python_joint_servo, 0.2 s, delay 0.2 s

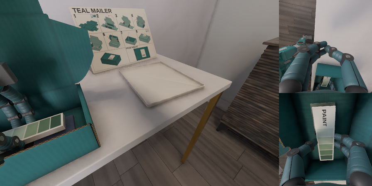R joints 91 18 -79 83 81 -83 85, 422 76 49, 0 0 -100, 100 -4 0, 40, tips 0 -28 145, 12 29 146, -12 28 146. L joints 65 98 -62 119 95 -76 -135, 367 390 124, -1 0 -100, 99 12 0, 0, tips 0 5 144, 12 -4 146, -12 -3 146. Torso joints 472. Base. Head -33 36. Camera 181 -49 239, 68 -45 -58, -55 -83 0
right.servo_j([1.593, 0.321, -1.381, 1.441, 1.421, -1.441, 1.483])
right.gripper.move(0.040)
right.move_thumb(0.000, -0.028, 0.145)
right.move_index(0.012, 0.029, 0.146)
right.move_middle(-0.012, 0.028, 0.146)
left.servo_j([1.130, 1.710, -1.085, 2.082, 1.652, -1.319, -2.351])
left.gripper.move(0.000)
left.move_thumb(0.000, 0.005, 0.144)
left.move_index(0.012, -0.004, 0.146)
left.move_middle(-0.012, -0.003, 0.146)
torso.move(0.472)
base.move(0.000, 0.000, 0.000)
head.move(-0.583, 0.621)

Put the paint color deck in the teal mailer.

right.servo_j([1.578, 0.316, -1.390, 1.434, 1.405, -1.426, 1.478])
right.gripper.move(0.025)
right.move_thumb(0.000, -0.014, 0.140)
right.move_index(0.012, 0.017, 0.143)
right.move_middle(-0.012, 0.016, 0.143)
left.servo_j([1.130, 1.709, -1.085, 2.080, 1.652, -1.318, -2.352])
left.move_index(0.012, -0.003, 0.146)
left.move_middle(-0.012, -0.002, 0.145)
